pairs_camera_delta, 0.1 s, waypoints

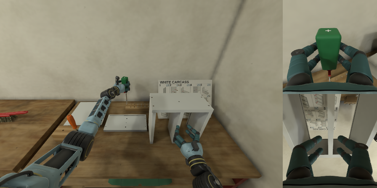R 207 180 531, -4 -56 83, -100 3 -2, 38, tips 19 -27 131, 19 27 131, -19 27 131, -19 -27 131. L -123 -78 830, 35 -38 86, 93 22 -29, 34, tips 19 22 129, 19 -29 131, -19 -28 131, -19 23 129. Base. Head 18 33. Camera 629, 0 -84 -55

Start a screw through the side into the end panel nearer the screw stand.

R: position x=+0 y=+0 z=+0 grip=-1 thumb thumb_x=+0 thumb_y=-1 thumb_z=+0 index index_x=+0 index_y=+0 index_z=+0 middle middle_x=+0 middle_y=+1 middle_z=+0 ring ring_x=+0 ring_y=-1 ring_z=+0 | L: position x=+0 y=+1 z=+1 grip=-14 thumb thumb_x=+0 thumb_y=-39 thumb_z=-24 index index_x=-2 index_y=+58 index_z=-46 middle middle_x=+0 middle_y=+58 middle_z=-47 ring ring_x=+0 ring_y=-52 ring_z=-46 | base forward=+0 left=+0 turn_left=+0.0 | head pan=-0.6 tilt=-0.1
